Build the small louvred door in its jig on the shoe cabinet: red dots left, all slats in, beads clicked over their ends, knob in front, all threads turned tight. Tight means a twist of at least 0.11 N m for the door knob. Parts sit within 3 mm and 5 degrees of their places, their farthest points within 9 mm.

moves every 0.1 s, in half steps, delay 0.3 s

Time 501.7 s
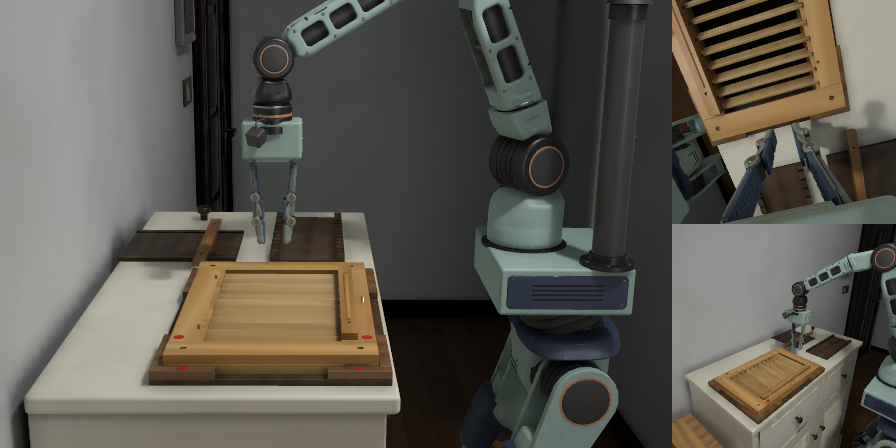C515 R470599634500600499400500499029e548494647

R445502590
R445502590
R443500591
R444502589
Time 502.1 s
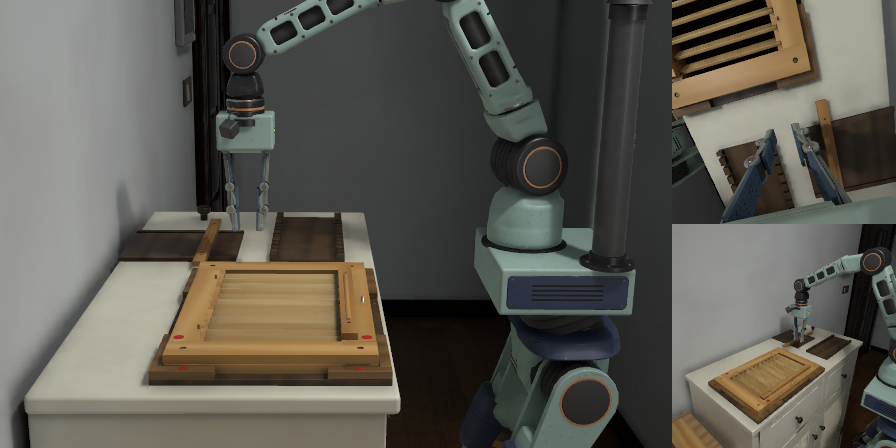C515 R457599654500600499400500499029e538498652

R445504585
R452508577
R463518562e461532519
R473528543
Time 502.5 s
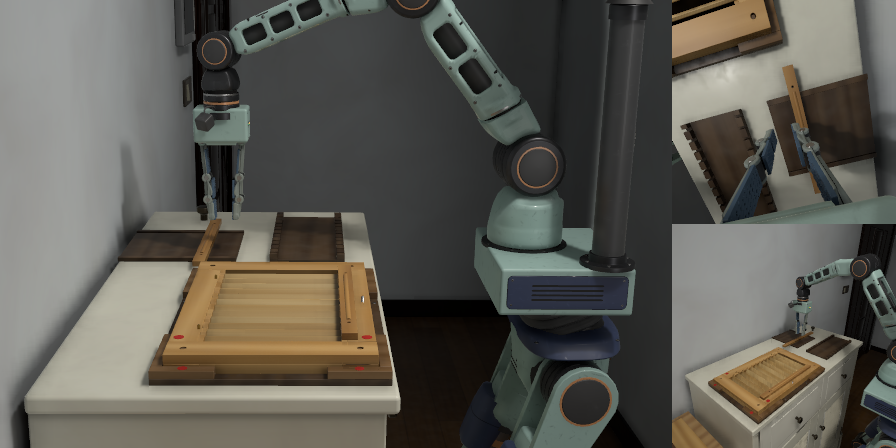C515 R445599674500600499400500499029e527505659

R484528521
R494520508
R500510500
hold
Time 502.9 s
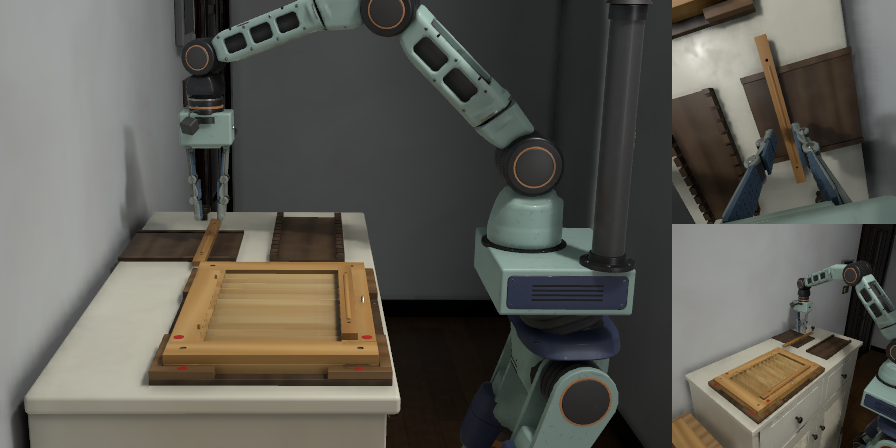C515 R438605684500600499400500499029e519511662

R500500500
hold
hold
R500506500
R500516500
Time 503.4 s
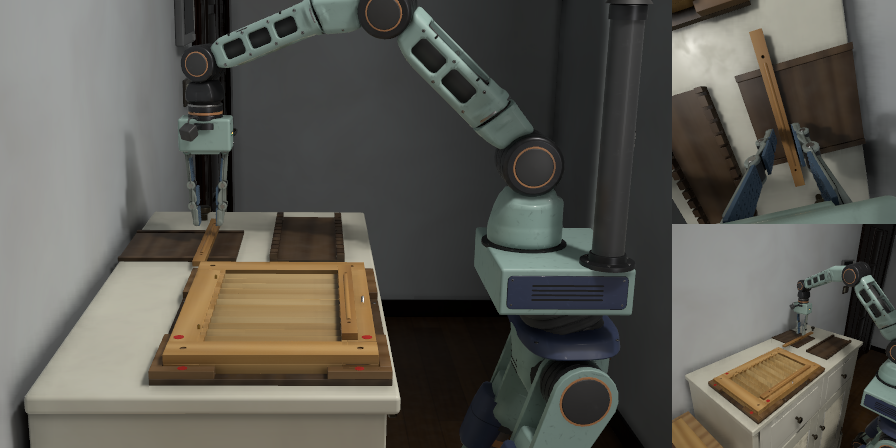C515 R438606684500600499400500499029e519511662

R500526500
R500530500
R502526499
R500518500
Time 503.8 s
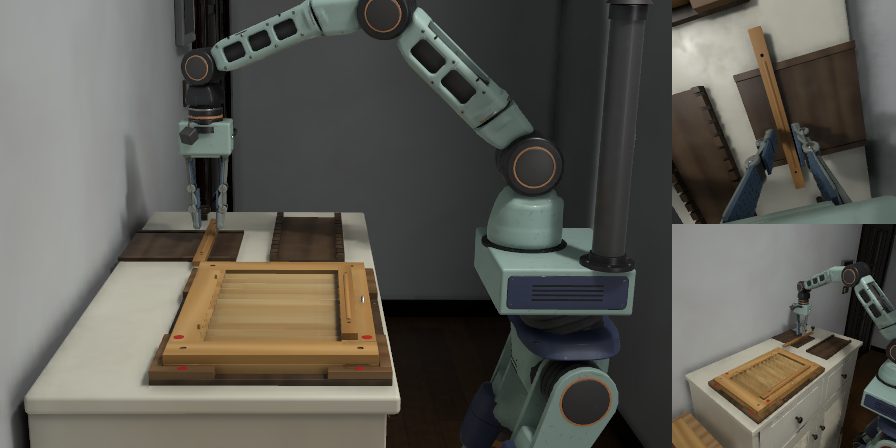C515 R438609684500600499400500499029e518512662

hold
R500502500
R500500500500500500480
hold
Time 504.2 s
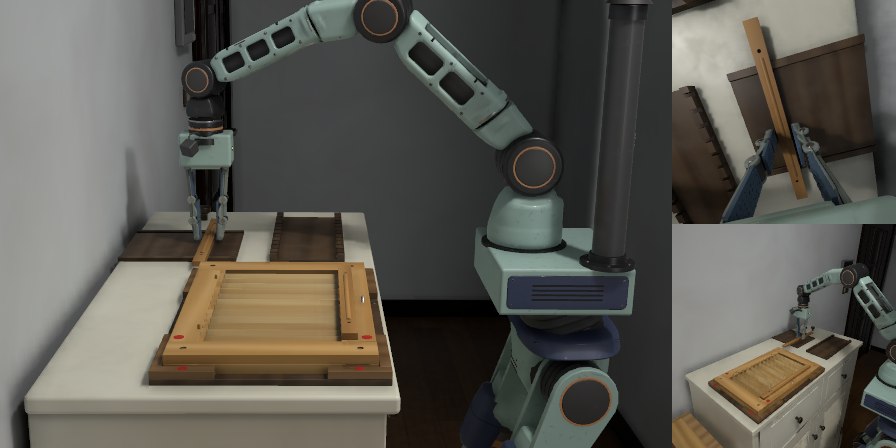C515 R438613684500600499400500499029e517513663

hold
hold
hold
hold
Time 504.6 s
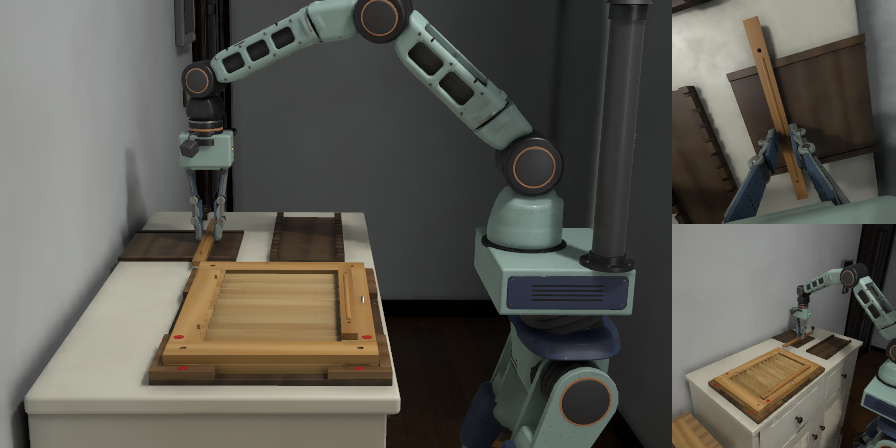C515 R438613684500600499400500499020e517513663

hold
hold
R500490500
R500476500
R502458496
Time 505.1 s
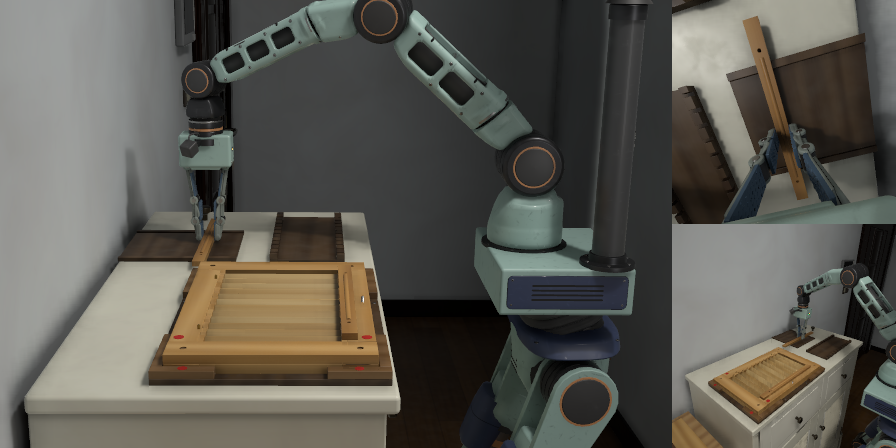C515 R438613684500600499400500499020e517513663

R503444487
R504446468
R506460445
R509478420
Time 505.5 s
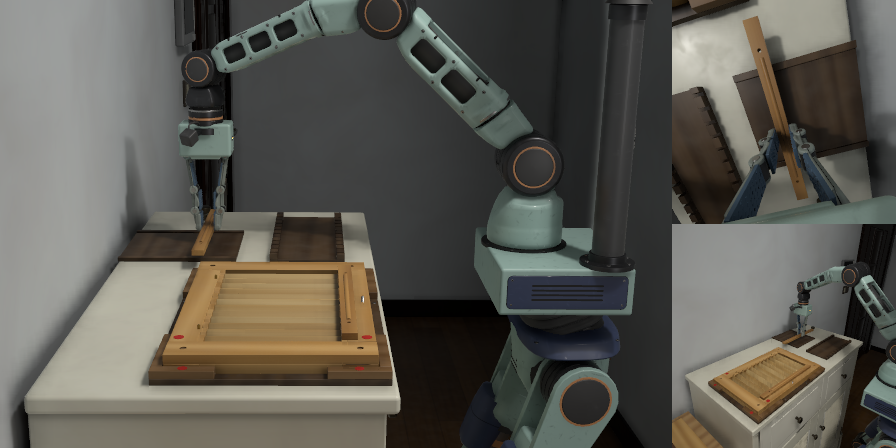C515 R438605683499600499400499499020e520511662

R513492403
R514498398
R512500399e515492456
R512500399
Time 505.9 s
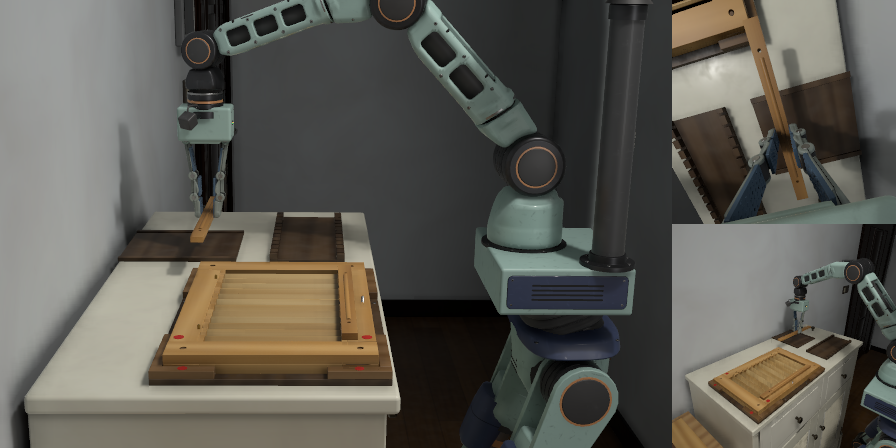C515 R441599667500600500400500499020e525507656

R514500398
R513500400
R514500398
R512500396
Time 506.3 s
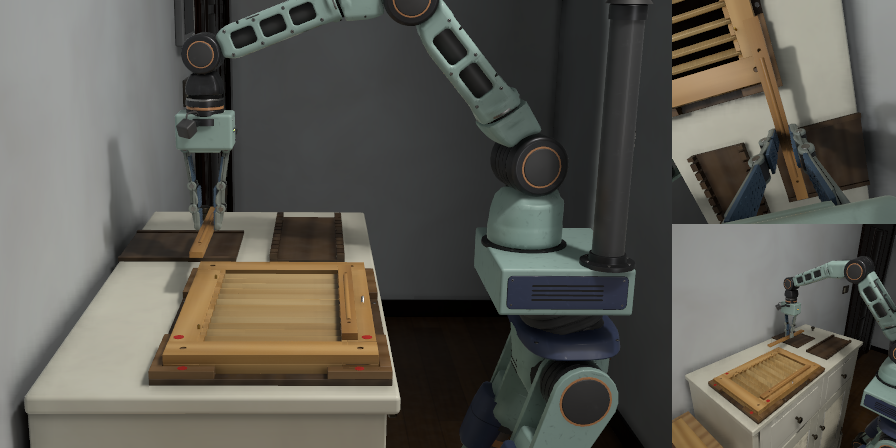C515 R444599644500600500400500499020e528505647

R514500398
R513502400
R512500399
R512500399498500501500
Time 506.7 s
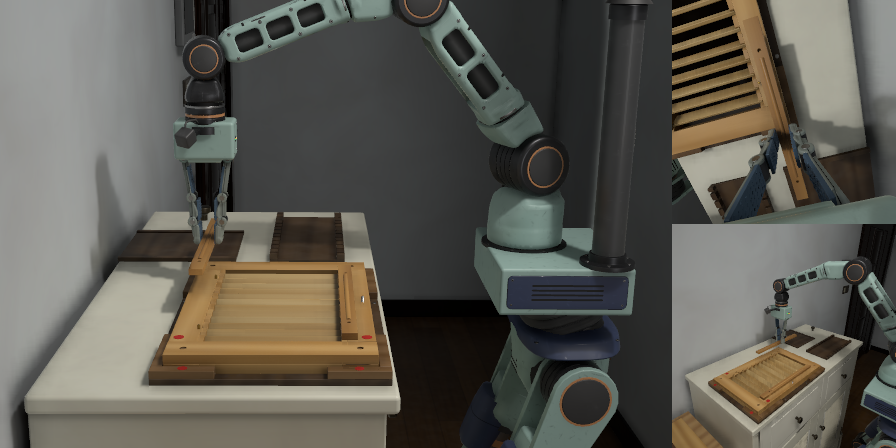C515 R447599622500600500400500499020e529506639

R512500399e501518455
R513502406e500520453
R511502413
R509508430
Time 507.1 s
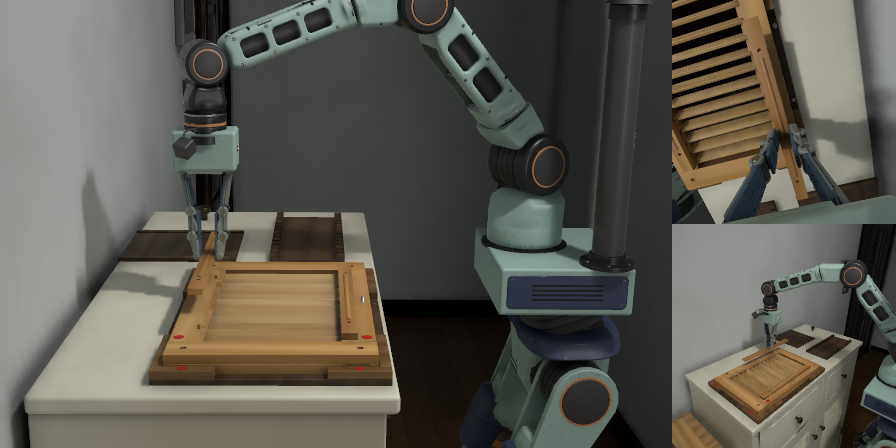C515 R450599600500600499400500499020e529509630

R506514448
R504514468
R501512486
R501508494
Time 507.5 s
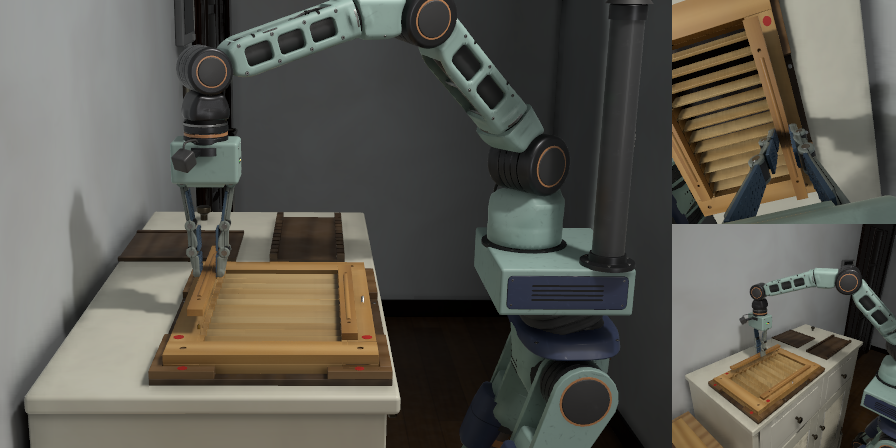C515 R452601584500600499400500499020e529514622

hold
hold
hold
R500506503
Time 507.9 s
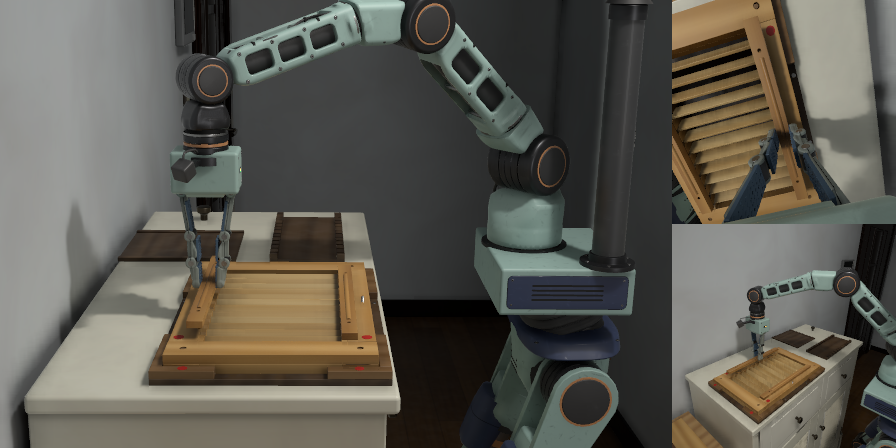C515 R452603582500600499400500499020e528515621

R500512503500500497500
R500512500
R499510498
R500510500
R500510500
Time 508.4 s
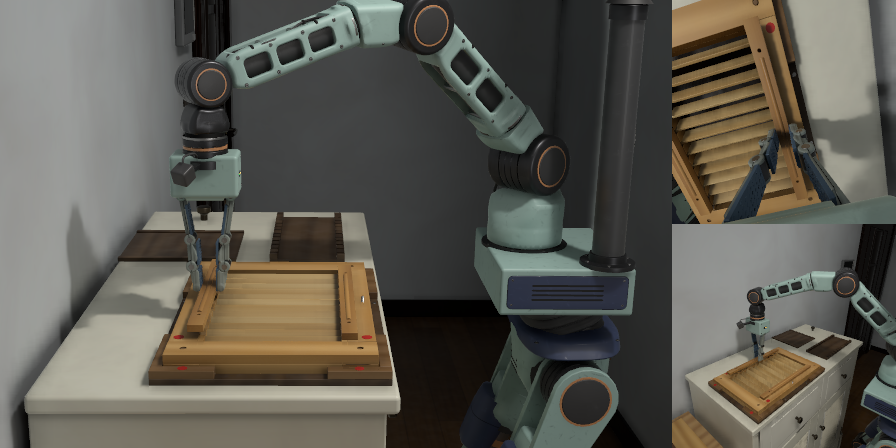C515 R452604582501600499400501499020e527516621

R500506500
hold
hold
R500510500
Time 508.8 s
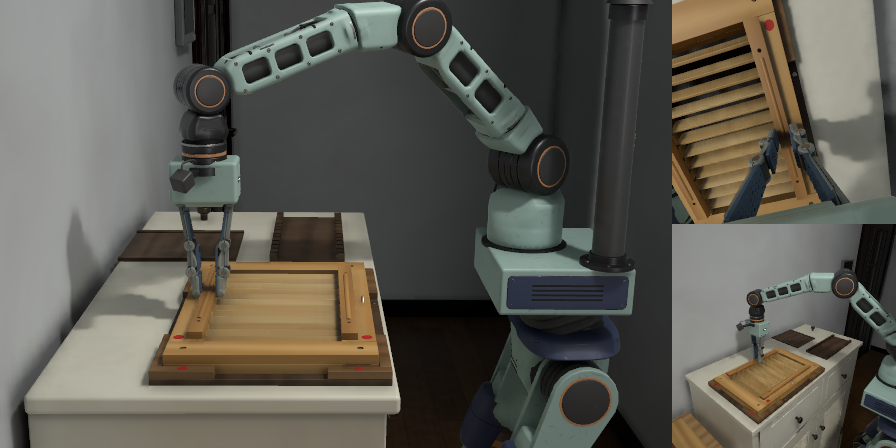C515 R452606582500600499400500499020e527516621

R500518500500500500500
R500524500
R500528500
R500530500
R500528500
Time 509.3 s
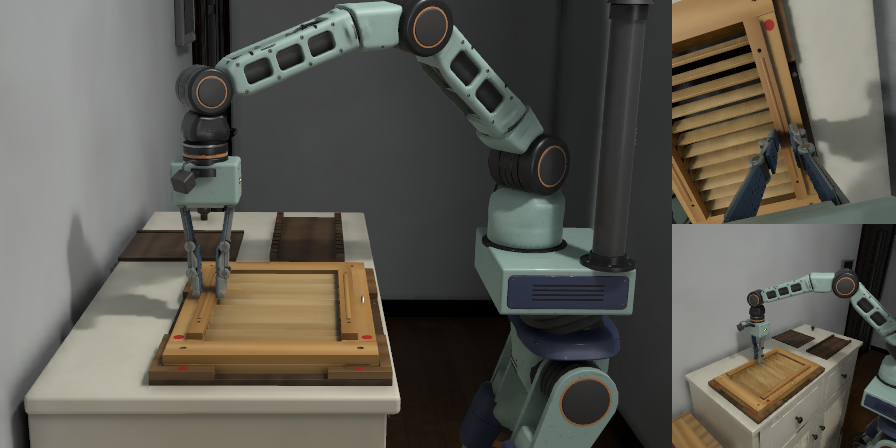C515 R452606582500600499400500499020e527516621

R500520500
R500510500
R500502500
R500494500
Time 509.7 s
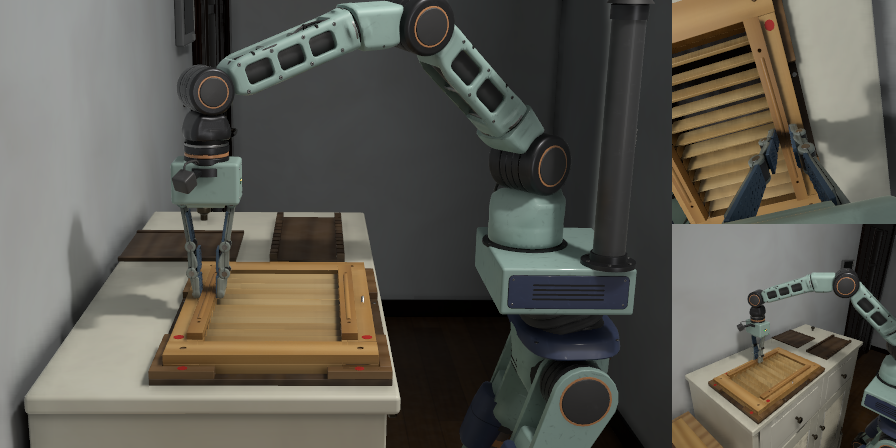C515 R452606582500600498400500499020e527516621

R500492500
hold
hold
hold
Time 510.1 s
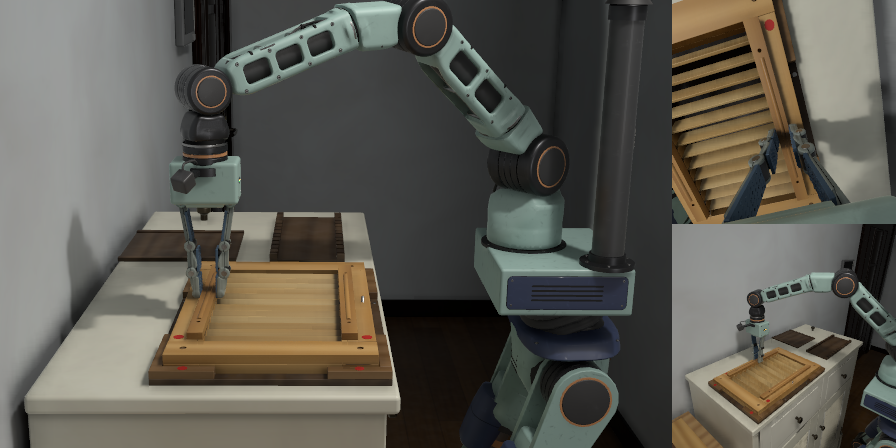C515 R452606582501600499400501499020e527516621

R500500500
R500504500498500501510
R500502500498500501509
hold
hold
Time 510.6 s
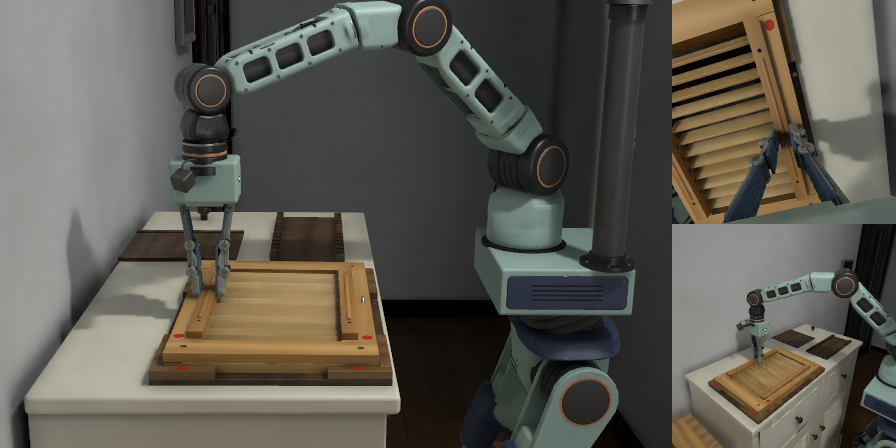C515 R452606582500600499400500499020e527515621

hold
hold
R501490502
R500480503
R499472506
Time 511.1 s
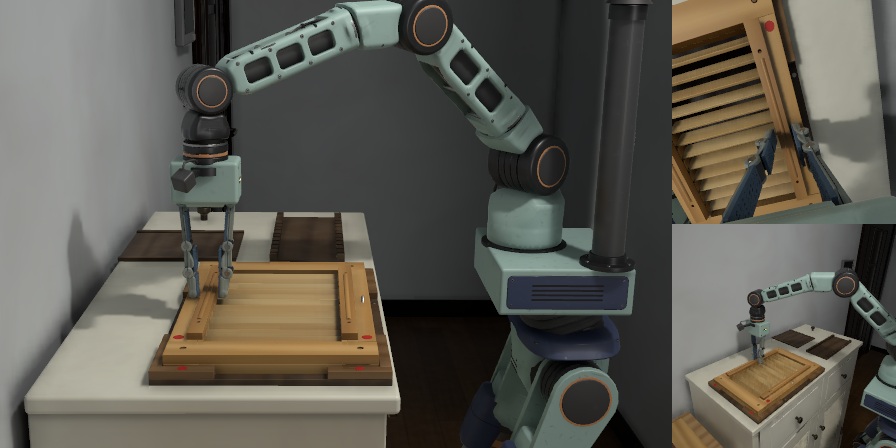C515 R452606582500600498400500499029e527515622

R497470513500498500511
R494474534500494500500
R492484559502490499500
R488494583500488500500
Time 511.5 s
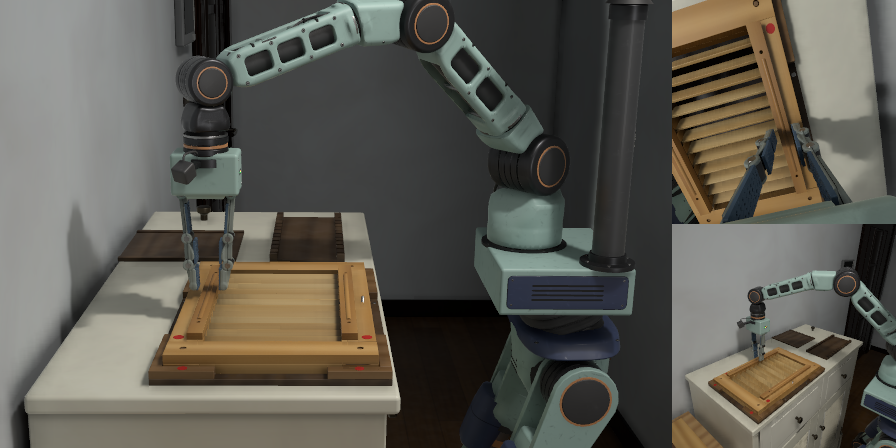C515 R452602583500600498400500499029e528514623

R485498598500486500500
R486500605500484500500
R485500604500484500500e501486538
R485500601502484499500
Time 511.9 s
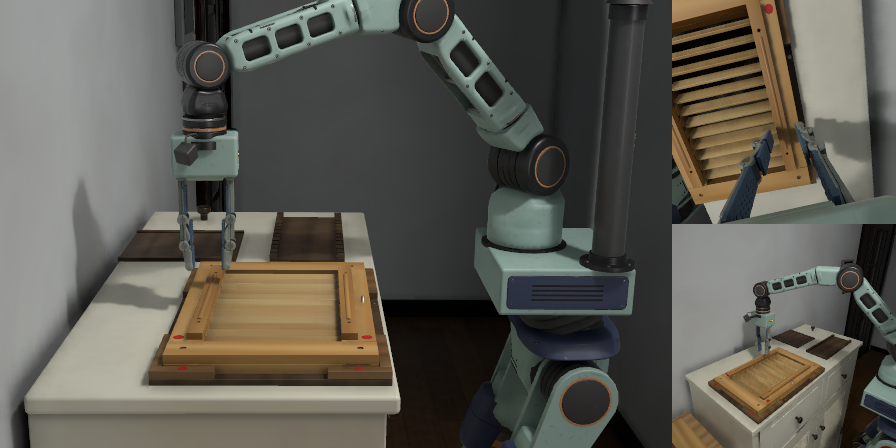C515 R450599597500600498400500491040e529509631

R485500604503484500500
R483500605500484500500
R485500604500486500500
R485502604503486500500
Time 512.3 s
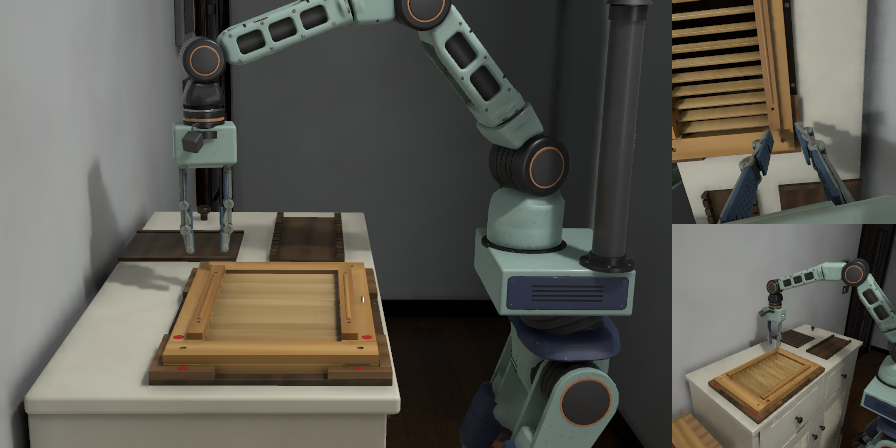C515 R446599620500600499402500479040e528506640

R485502604503484500500
R486500602500484500500
R485500604500484500500
R485500601500486500500
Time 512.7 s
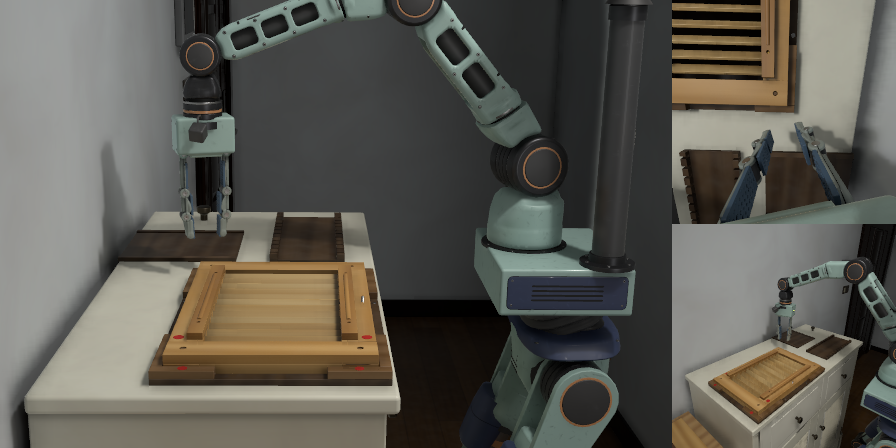C515 R443599643500600499405500468040e526506650

R485502601501486502500e484512534
R485500604501484502500e483514535
R486500602500484500500
R486500605500484500500
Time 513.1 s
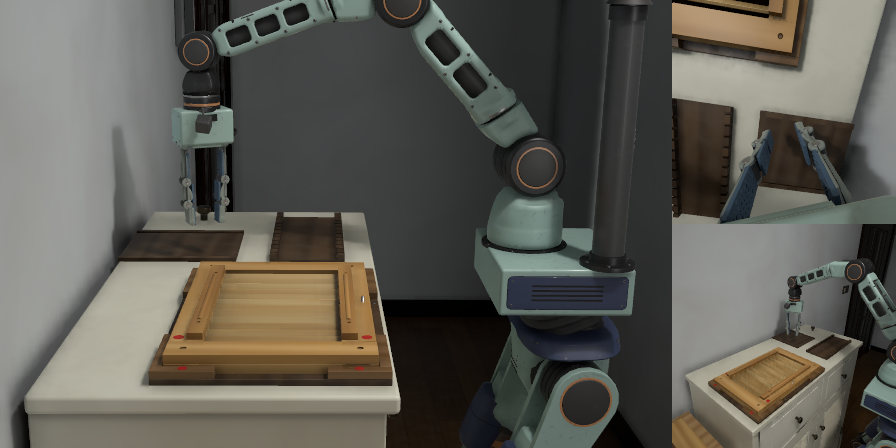C515 R439599666500600498410499457040e523508659

R485502604503484500500
R484502602503486500500
R484502602501486502500
R485502604501484502500
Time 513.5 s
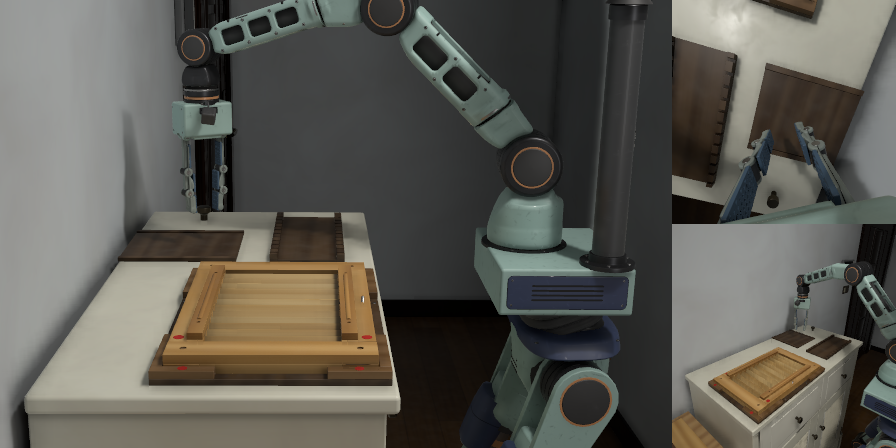C515 R436599689500600499416499446040e518513670

R486500602500484500500
R486504595500486500500
R485510588501488502500
R489518571501490502500
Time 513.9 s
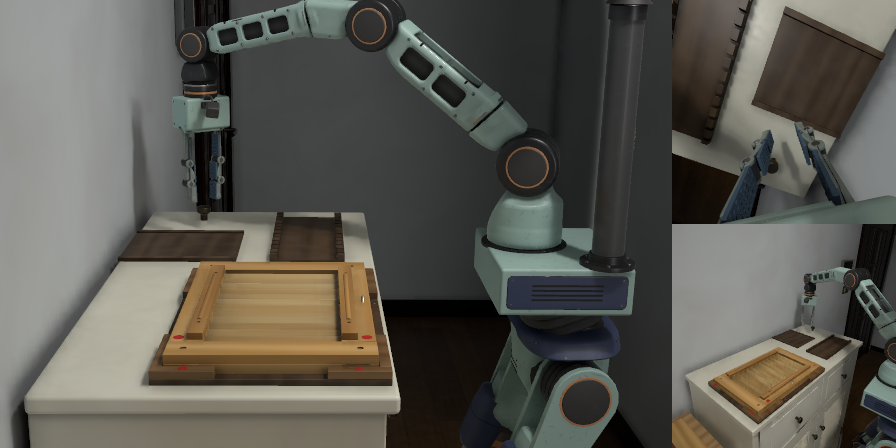C515 R432599712500600499423499436040e513523682

R494526549501492502500
R495526525
R496518508
R498508501
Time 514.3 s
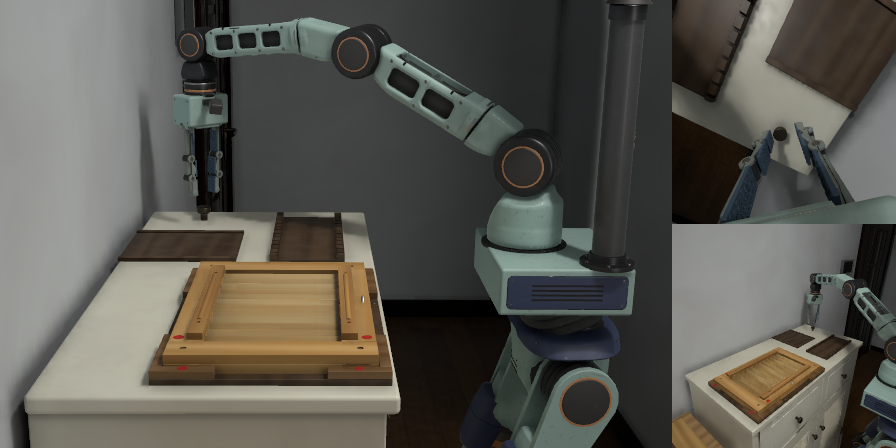C515 R430602729500600499429499429040e509535692

R500504500500500500500
R500500500
hold
R500500500
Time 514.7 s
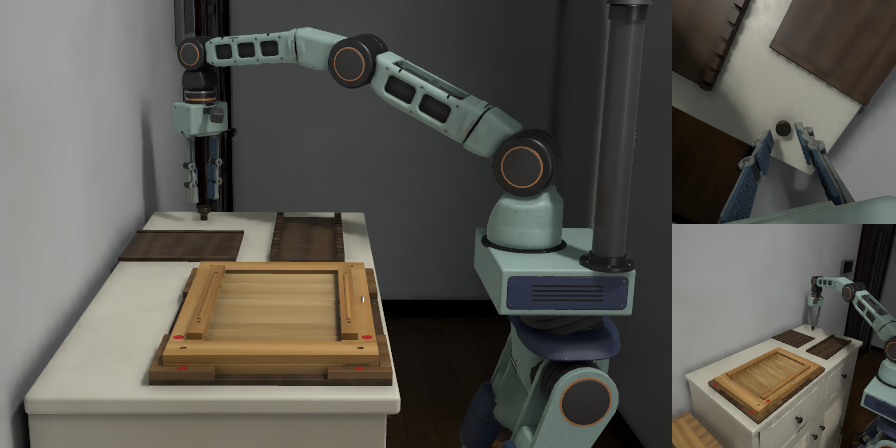C515 R429605731499600500430499429040e508536693

R500506500
R500514500
R502522499
R500526500
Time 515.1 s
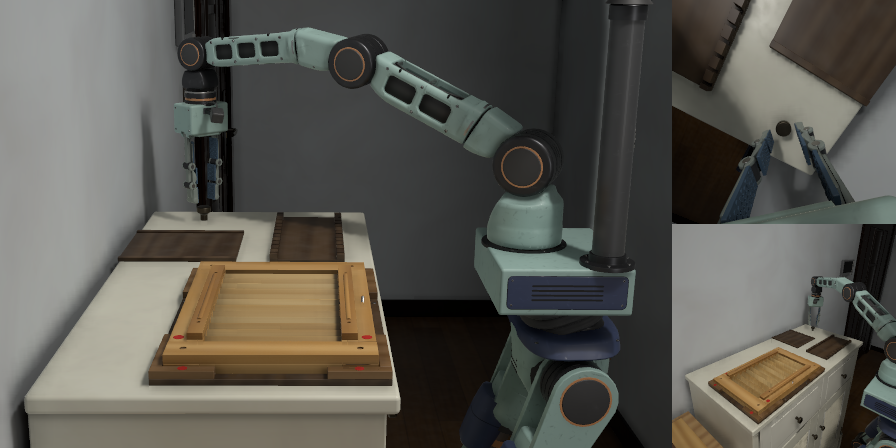C515 R429606731499600500430499429040e508536693

R500520500
R500516500
hold
hold
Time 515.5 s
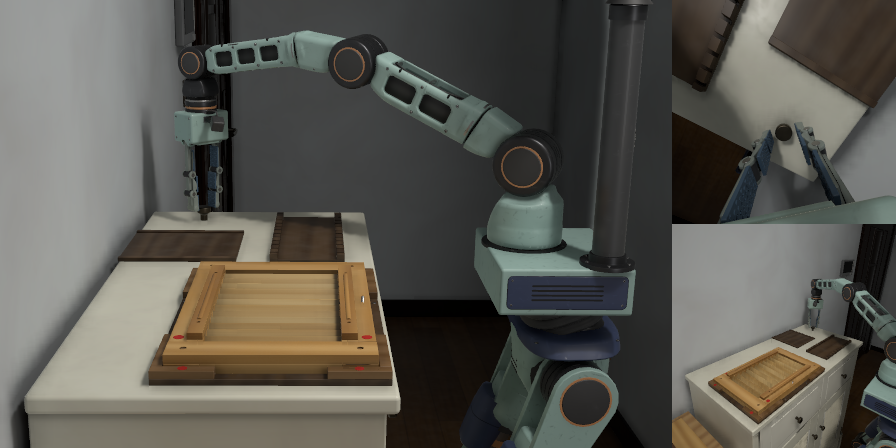C515 R429610731499600499430499429040e508536693

R500500500500500500476
hold
hold
hold
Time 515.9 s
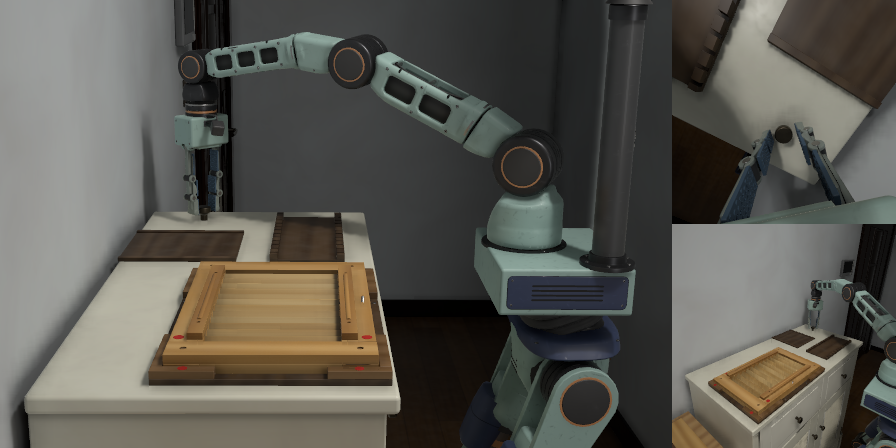C515 R429611731499600499430499429040e508536693

hold
hold
hold
hold
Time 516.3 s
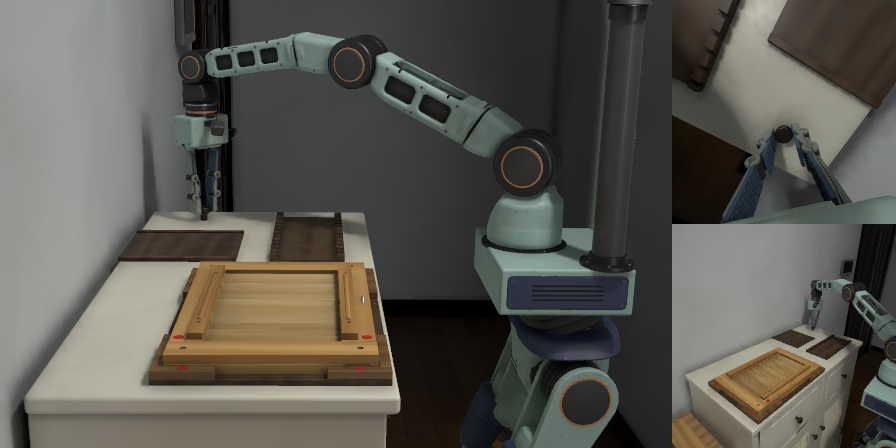C515 R429611731499600499430499429027e508536693

R500488500
R502474499
R503450495
R505434488500498500500
R516438469500494500500
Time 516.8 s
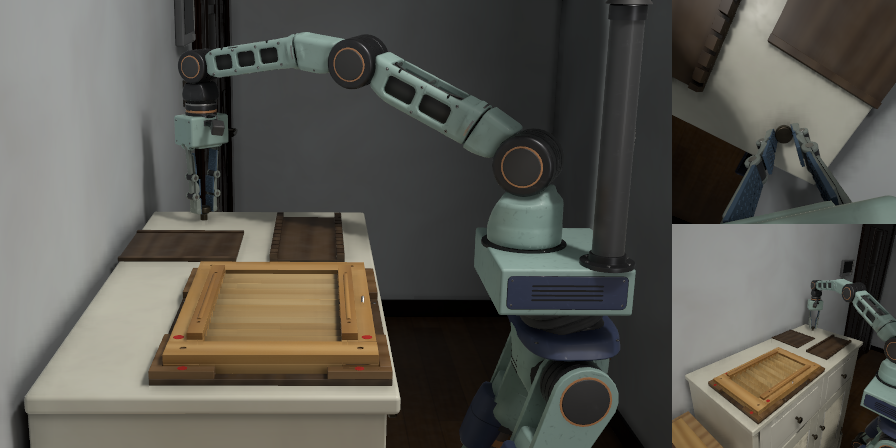C515 R429610731499600499430499429027e508536693

R528454446500490500500e529426457
R540472423500486500500
R548488408500484497500
R551498402500482497500
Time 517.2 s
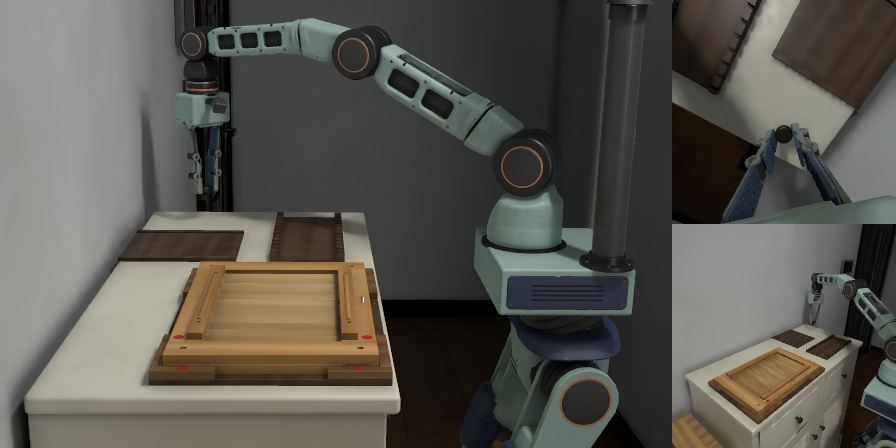C515 R432598727499600500432499427027e513525688

R550500404499482498500
R550500404499482498500
R550500401499482498500
R549500402499482498500
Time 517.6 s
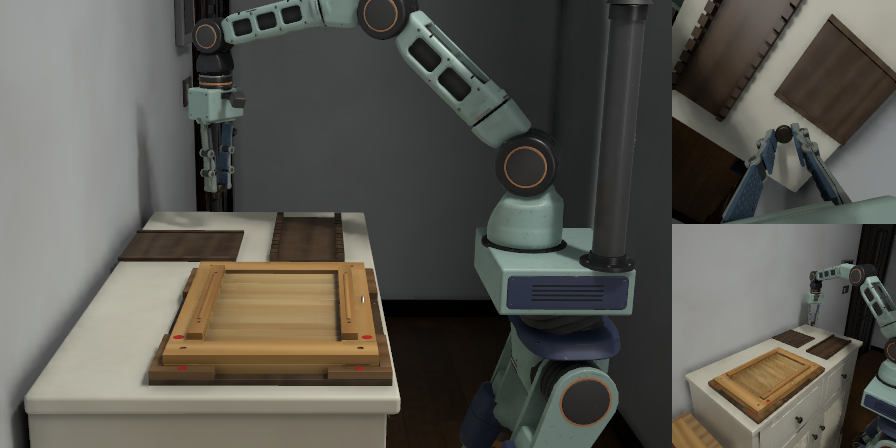C515 R442595706499600500442500419027e525508676

R549498402499482498500
R548498405499484498500
R549500402499484498500
R550500401499482498500
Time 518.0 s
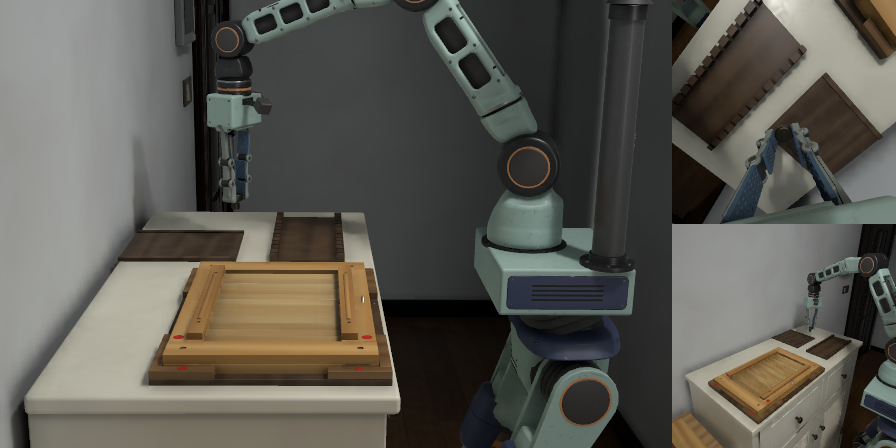C515 R453595685499600500454500411027e537498667

R549498402499482498500
R548498405499482498500
R547500403500484500500
R549500402500484500500
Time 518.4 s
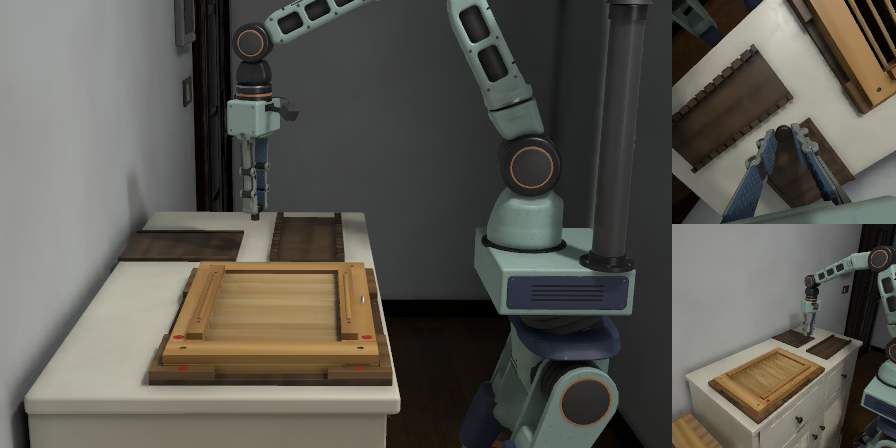C515 R464595663499600500466500406027e547493661

R550498404499482498500
R548498405499482498500
R547500403499482498500
R549500402499482498500
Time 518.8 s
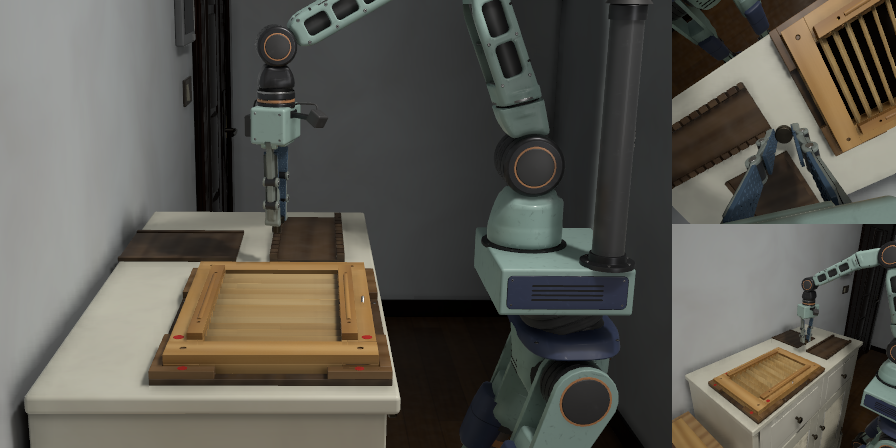C515 R475595642499600500479500402027e555490657

R549500402499484498500
R550500401499484498500
R549500402499482498500
R549500402498482501500
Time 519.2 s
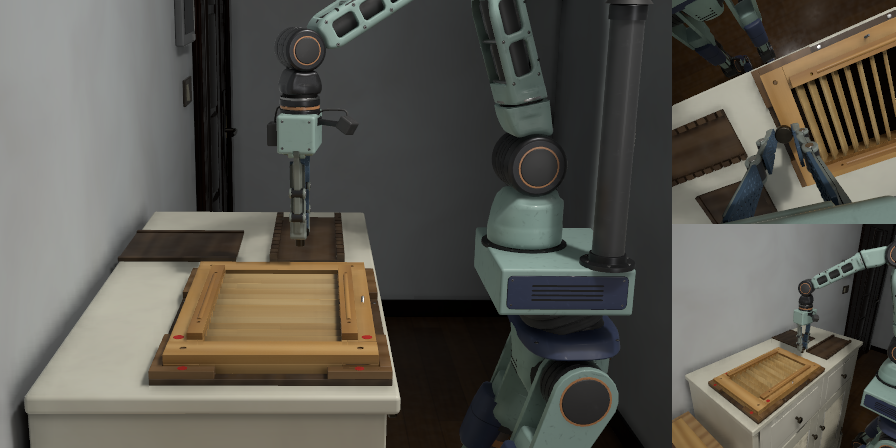C515 R486595620500600500492500400027e559489653

R549500402498482501500
R547500406499484498500
R544502412499484498500e492506468
R536508428499488498500
